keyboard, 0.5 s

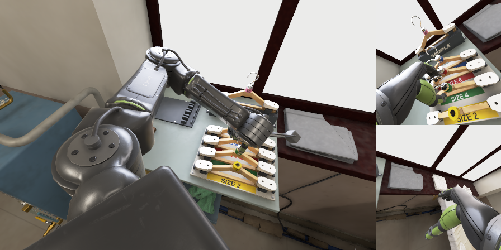R 516 239 154, 0 100 0, 81 0 59, 96, tips 15 -12 123, 21 106 124, 4 106 125, -13 107 122, -28 104 102. L 190 493 351, 1 100 0, -17 0 -99, 41, tips 15 -19 124, 24 -75 126, 6 -74 126, -10 -40 66, -21 -39 59. Base. Head 54 48. Camera 637, 0 74 67, 100 0 0

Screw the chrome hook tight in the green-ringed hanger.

R> s1 L> d3 f6 s3 q51
